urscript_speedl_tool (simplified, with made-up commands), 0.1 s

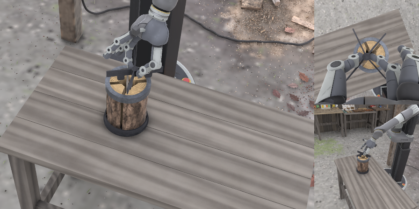R 25 1111 1107, -31 88 -35, -75 1 66, 15, tips 0 -21 175, 30 95 176, 0 17 177, -30 100 175. Camera 1369, 6 75 65, 100 -8 0

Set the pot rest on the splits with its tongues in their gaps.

speedl(in_tool([0.004, 0.034, 0.035, 0.00, 0.00, 0.00]), a=5)
rq_move(255)
set_thumb([0.000, 0.000, 0.000])
set_index([0.000, 0.000, 0.000])
set_middle([0.000, 0.000, 0.000])
set_ring([0.000, 0.000, 0.000])
